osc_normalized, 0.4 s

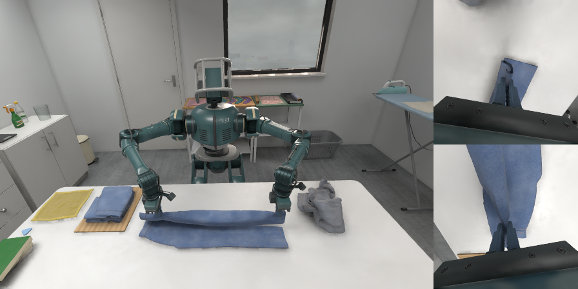R 525 -246 109, -16 1 -99, 99 0 -16, 7. L 544 267 115, -9 0 -100, 100 0 -9, 4. Base. Camera 1217 40 803, -89 -3 -46, -1 100 -4

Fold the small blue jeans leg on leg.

[0.072, 0.000, -0.061, -0.001, 0.023, 0.000, 0.88, 0.092, 0.002, -0.060, -0.001, 0.013, 0.001, 0.99, 0.000, 0.000, 0.000]
